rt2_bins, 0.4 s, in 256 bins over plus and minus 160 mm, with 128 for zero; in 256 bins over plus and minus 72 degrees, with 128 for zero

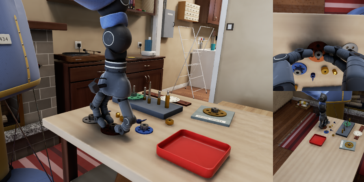R 686 -270 7, -5 4 -100, -83 56 7, 31, tips 0 -28 158, 15 24 160, -15 27 160. Camera 845 -823 278, -15 95 -26, 98 17 4

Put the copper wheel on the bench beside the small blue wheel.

0 128 128 130 128 128 128 197 128 128 128 128 128 128 128 128 128
